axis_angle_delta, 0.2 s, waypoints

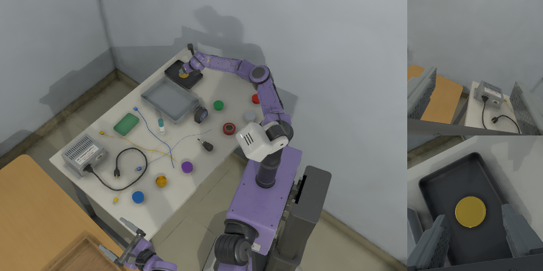R 640 -634 67, 49 -33 -81, -56 -83 0, 66. L 430 373 380, 97 -25 -7, -23 -94 25, 94. Base. Camera -34 712 1669, 23 -52 -83, -92 -39 -1

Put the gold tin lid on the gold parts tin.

right position: 0.1 0.0 -0.1; rotation: -0.34 -0.07 0.94 0.6
left position: 0.3 0.0 -0.1; rotation: 0.35 0.83 -0.42 0.1
base: 2.1 0.0 0.0
